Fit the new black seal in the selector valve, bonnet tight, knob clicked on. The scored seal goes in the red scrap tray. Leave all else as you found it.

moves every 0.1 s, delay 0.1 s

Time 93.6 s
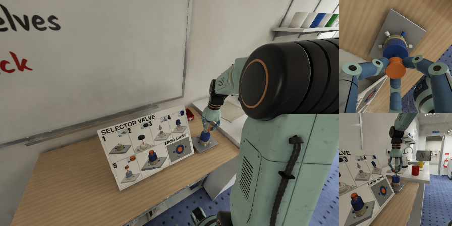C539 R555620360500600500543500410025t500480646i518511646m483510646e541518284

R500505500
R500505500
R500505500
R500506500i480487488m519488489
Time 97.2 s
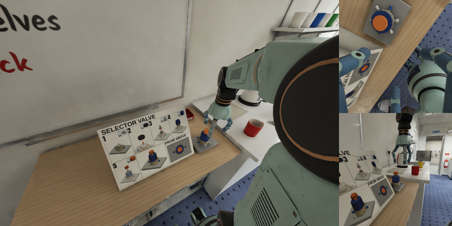C539 R554601343500600500543500410088t500448646i545526646m455526647e537512261

hold
hold
hold
hold
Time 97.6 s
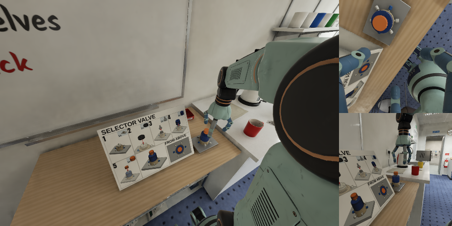C539 R554601343500600500543500410088t500448646i545526646m455526647e537512261

done
